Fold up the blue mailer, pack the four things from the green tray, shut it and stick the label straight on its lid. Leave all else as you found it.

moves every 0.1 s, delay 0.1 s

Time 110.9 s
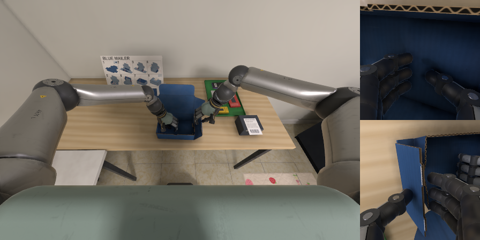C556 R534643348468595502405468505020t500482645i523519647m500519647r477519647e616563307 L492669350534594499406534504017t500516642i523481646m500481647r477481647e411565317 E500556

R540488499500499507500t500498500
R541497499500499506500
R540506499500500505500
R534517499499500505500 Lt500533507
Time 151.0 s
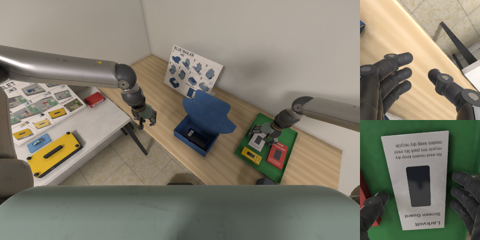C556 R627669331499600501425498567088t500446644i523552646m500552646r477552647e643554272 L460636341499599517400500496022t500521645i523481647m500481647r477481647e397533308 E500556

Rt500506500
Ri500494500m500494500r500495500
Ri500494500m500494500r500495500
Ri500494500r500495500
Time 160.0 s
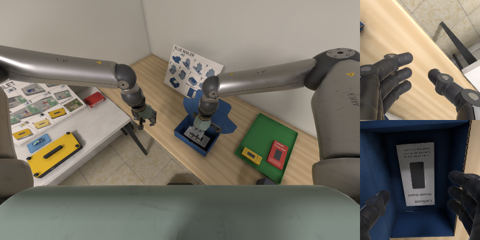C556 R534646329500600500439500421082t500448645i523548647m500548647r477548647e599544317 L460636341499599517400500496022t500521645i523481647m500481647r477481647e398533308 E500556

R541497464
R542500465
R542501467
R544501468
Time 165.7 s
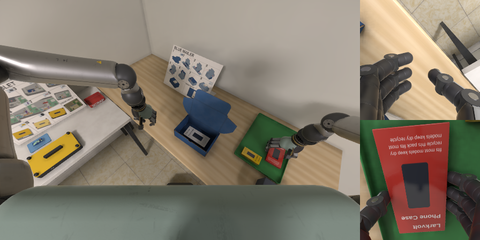C556 R644669310499600501421498561075t500451644i523543646m500544646r477544646e649554250 L460636341499599517400500496022t500521645i523481647m500481647r477481647e397533309 E500556

Rt500507500i500497500m500498500r500498500
Rt500511500i500495500m500496500r500495500
Rt500514500i500493500m500494500r500493500
hold
Ri500492500m500492500r500492500
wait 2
R500496498
R500488499500499500500
R500479500501494500500
R499474499500489500500
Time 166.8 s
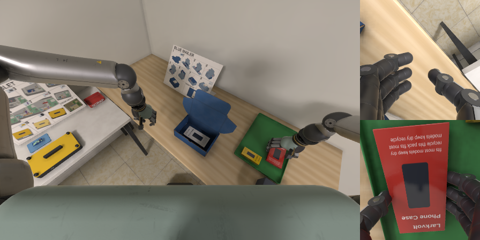C556 R644667310499600501421499561073t500452645i523542646m500542646r477542646e649554248 L460636341499599517400500496022t500521645i523481647m500481647r477481647e397533308 E500556

R499471499500485499500
R498470500500482499500
R497472499500482500500
R495475498500482500500
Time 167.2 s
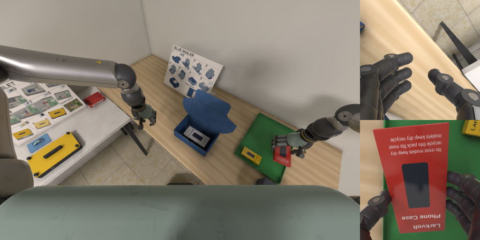C556 R644655310499600501409499542073t500452645i523542646m500542646r477542646e649552243 L460636341499599517400500496022t500521645i523481647m500481647r477481647e397533308 E500556

R491479497499482499500
R486483497499482499500
R481487496500482500500
R478491494500482500500
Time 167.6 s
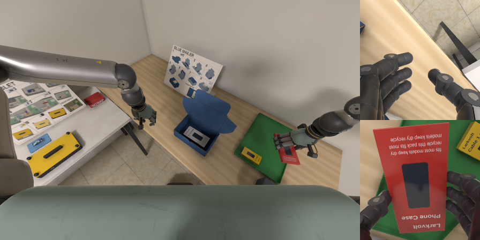C556 R640646309499600501401499516073t500452645i523542646m500542646r477542646e649552241 L460636341499599517400500496022t500521645i523481647m500481647r477481647e397533308 E500556

R475495494500482500500
R472499493500482500500
R470500493500482500500
R470499493500482500500
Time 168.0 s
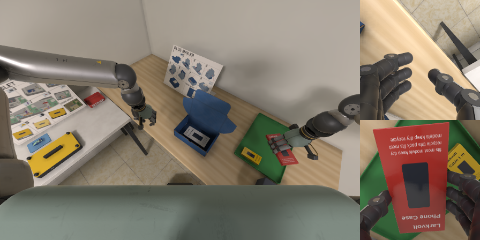C556 R630644307499600501401499488073t500452645i523542646m500542646r477542646e649552240 L460636341499599517400500496022t500521645i523481647m500481647r477481647e397533308 E500556

R471499494500482500500
R470499493500482500500
R470499492500482500500
R471499493500482500500
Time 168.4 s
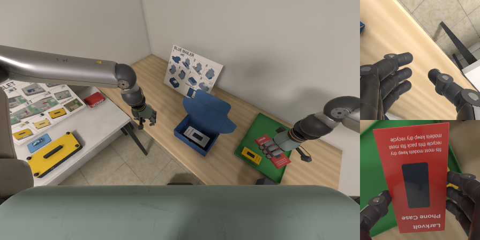C556 R617645304499600501408500461073t500452645i523542646m500542646r477542646e649552243 L460636341499599517400500496022t500521645i523481647m500481647r477481647e397533308 E500556

R471500493500482500500
R470500493500482500500
R470499493500482500500
R470499494500482500500e496496526 Le500501500
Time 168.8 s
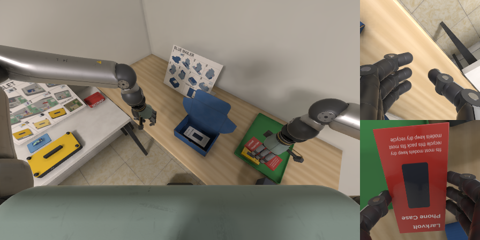C556 R606645302500600500420500440073t500452645i523542646m500542646r477542646e649552249 L460636341499599517400500496022t500521645i523481647m500481647r477481647e397533308 E500556

R466499496500485500500
R461498499500489500500
R454500500
R448499504
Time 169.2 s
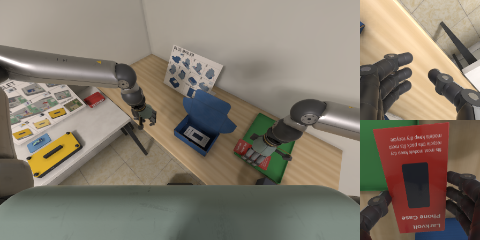C556 R589645300500600500438500421073t500452645i523542646m500542646r477542646e646550262 L460635341499599517400500496022t500521645i523481647m500481647r477481647e397533309 E500556

R446499508e467496566
R449499512e461488563 Le502500501
R453498519e457485556
R456497526
